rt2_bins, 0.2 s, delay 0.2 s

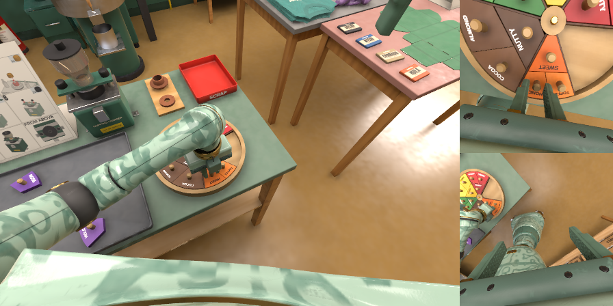R 362 -197 1285, 0 0 -100, 0 -100 0, 110. L 394 80 852, 1 1 -100, 52 -85 0, 25. Base. Camera 122 5 1397, 53 4 -85, 8 -100 0

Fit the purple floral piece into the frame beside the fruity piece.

0 128 128 128 128 128 128 0 132 147 133 128 127 132 190 128 128 128
